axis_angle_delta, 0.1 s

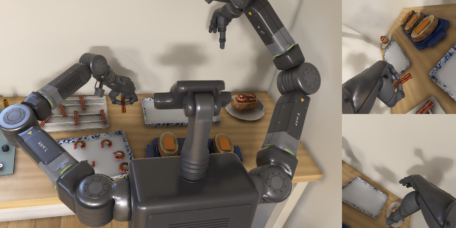R 560 -202 1227, 0 0 -100, 100 0 0, 96, tips 15 -12 123, 21 106 124, 4 106 125, -13 107 122, -28 104 102. L 556 114 948, 23 -1 -97, 3 100 0, 3, tips 18 -33 107, 18 -58 108, 7 -44 68, -10 -41 60, -21 -41 54. Base. Camera -430 213 1732, 74 -22 -63, -19 -98 11

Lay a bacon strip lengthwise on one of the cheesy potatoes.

right position: 0.0 0.0 0.0; rotation: 0.12 -0.98 0.14 0.1
left position: -3.2 -5.6 0.3; rotation: -0.03 0.07 -1.00 0.8; gripper: 0.0; thumb: 0.0 -0.2 -0.1; index: 0.1 0.4 -0.2; middle: 0.0 0.0 0.0; ring: 0.0 0.0 0.0; little: 0.1 0.0 -0.1
